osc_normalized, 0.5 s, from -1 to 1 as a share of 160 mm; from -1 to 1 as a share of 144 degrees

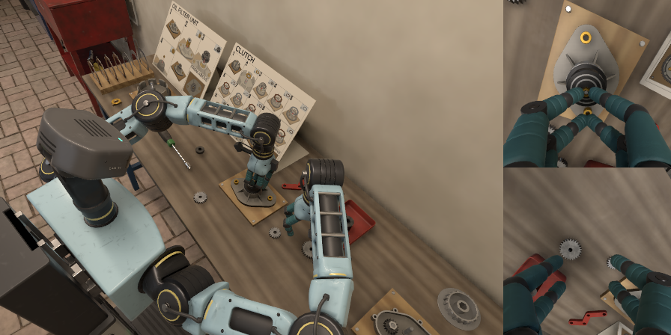R 395 -318 140, 0 0 -100, -55 84 0, 55, tips 18 -36 131, 19 35 131, -19 35 131, -19 -35 131. L 464 -109 84, 0 1 -100, 98 17 0, 4, tips 19 9 131, 19 -11 131, -19 -5 130, -19 5 130. Base. Camera -21 -451 850, 51 40 -76, 66 -75 5

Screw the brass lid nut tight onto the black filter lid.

[0.000, 0.000, 0.000, 0.000, 0.000, 0.000, 0.02, 0.000, 0.000, 0.000, 0.000, 0.000, 0.000, 0.000, 0.000, 0.000, 0.000, 0.000, 0.000, -0.109, 0.063, 0.000, 0.001, -0.002, -0.430, 0.99, 0.000, 0.000, 0.000, 0.000, 0.000, 0.000, 0.000, 0.000, 0.000, 0.000, 0.000, 0.000, 0.000, 0.000, 0.000]
